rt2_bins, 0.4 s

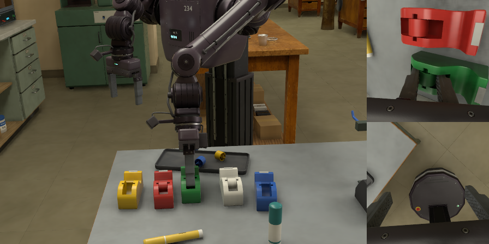R 440 51 149, 0 0 -100, 0 -100 0, 110. L 558 430 42, 31 31 -90, -63 -64 -44, 24. Camera 1232 1104 554, -65 -67 -35, -70 71 -4

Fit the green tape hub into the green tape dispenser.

0 128 128 128 128 128 128 0 128 128 128 128 128 128 165
